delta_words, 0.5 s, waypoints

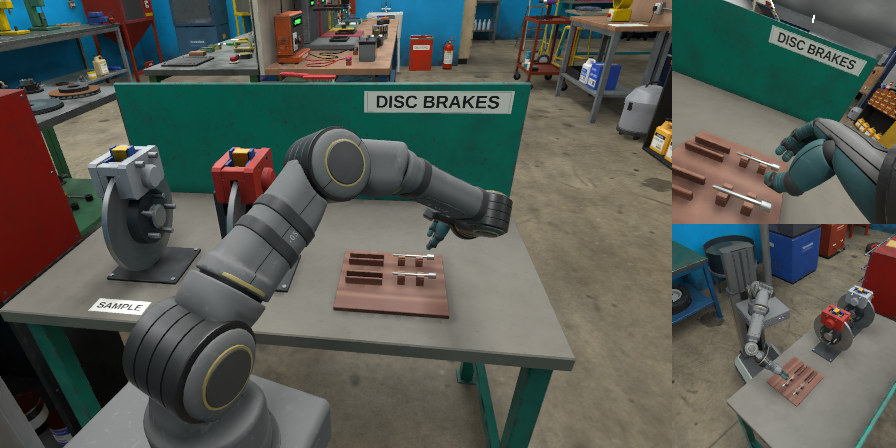R 188 481 756, -39 88 27, 31 -15 94, 25, tips 13 20 104, 18 58 106, 4 58 105. Base. Camera 1350, -2 50 87, 100 3 0

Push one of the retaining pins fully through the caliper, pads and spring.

R right 29 down 60 near 6 tipaway 1 cw 2 tipright 1 open 1t500501500i500500500m500500500 B500500500
